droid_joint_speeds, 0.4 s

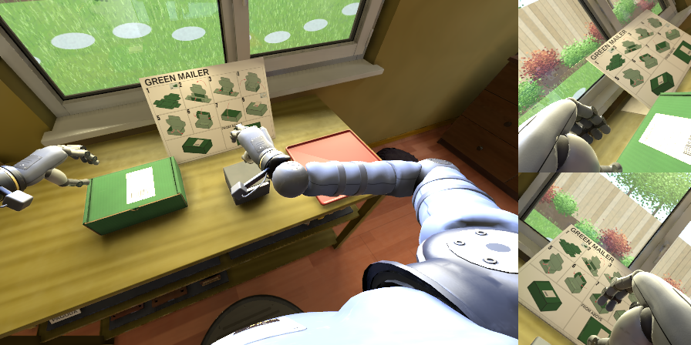R joints 46 50 -70 132 -14 -69 78, 530 -121 172, 64 11 -76, 75 12 65, 40, tips 15 19 125, 24 74 125, 6 74 125, -10 40 66, -21 39 60. L joints 43 67 -46 101 86 -32 -11, 597 281 161, 32 -26 -91, -77 49 -41, 40, tips 15 -19 125, 21 -74 126, 4 -74 125, -13 -75 122, -27 -77 109. Torso joints 602. Base. Head -20 52. Camera 121 -27 587, 58 -21 -78, -34 -94 0

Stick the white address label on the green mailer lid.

[-0.02, 0.08, 0.03, 0.00, 0.02, 0.08, 0.02, 0.58, 0.000, 0.000, 0.000, 0.000, 0.000, 0.000, 0.000, 0.000, 0.000, 0.000, 0.000, 0.000, 0.000, 0.000, 0.000, 0.00, -0.01, 0.03, -0.06, 0.12, -0.01, -0.26, 0.58, 0.000, 0.000, 0.000, 0.000, 0.000, 0.000, 0.000, 0.000, 0.000, 0.000, 0.000, 0.000, 0.000, 0.000, 0.000, 0.000, 0.000, 0.000, 0.000, 0.00, 0.00]
